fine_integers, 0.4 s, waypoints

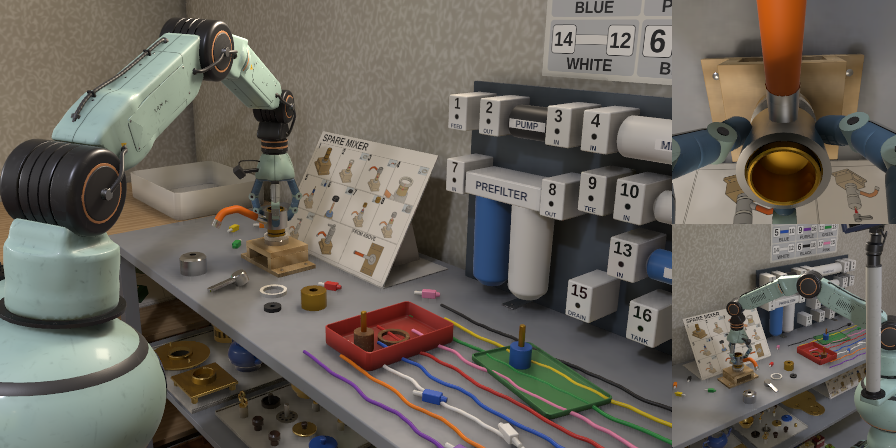R 547 319 111, -2 1 -100, 60 80 -1, 47, tips 0 -32 146, 28 15 146, -26 16 146. Base. Camera -345 -907 547, 63 72 -29, 75 -66 -1
54672,31907,11092,-9846,-29640,10,4749,0,-3241,14594,2810,1538,14604,-2642,1583,14552,0,0,0

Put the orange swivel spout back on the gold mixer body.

54684,31911,9291,-9845,-29634,-9,3285,0,-956,13681,48,-293,13186,-78,48,13252,8,12,0
